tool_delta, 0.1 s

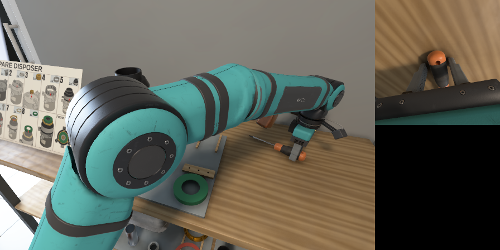R 376 443 498, 0 100 1, -67 0 -74, 46. Base. Camera 461, 0 55 83, 100 0 0

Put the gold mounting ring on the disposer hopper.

R500500497500500500500 B500500500
